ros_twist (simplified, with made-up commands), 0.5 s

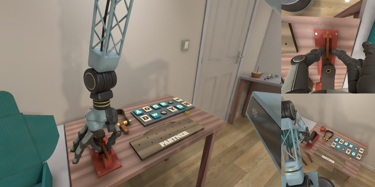R 644 17 95, 5 7 -100, 62 78 8, 19, tips 0 -23 176, 30 105 170, 0 20 178, -30 108 169. Camera 335 353 497, 36 -85 -38, -92 -38 -2

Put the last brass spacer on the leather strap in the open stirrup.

twist: {linear: {x: -0.120, y: -0.088, z: 0.079}, angular: {x: -0.01, y: 0.00, z: 0.18}}
gripper: {position: 0.038}
thumb: {thumb_x: 0.000, thumb_y: -0.008, thumb_z: 0.000}
index: {index_x: 0.000, index_y: 0.024, index_z: -0.019}
middle: {middle_x: 0.000, middle_y: 0.009, middle_z: 0.000}
ring: {ring_x: 0.000, ring_y: 0.015, ring_z: -0.011}
